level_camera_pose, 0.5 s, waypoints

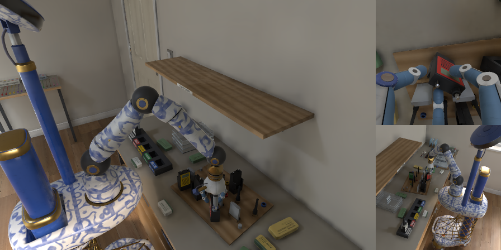R 93 793 676, 0 100 -1, -2 1 100, 42, tips 0 -29 146, 25 14 146, -25 14 146. Base. Camera 915, -1 51 86, 100 2 0
R523698419500600499498501600042t500500500i500500500m500500500 B500500500

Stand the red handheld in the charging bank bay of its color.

R523699419500600499499501600033t500504500i496498500m504498500
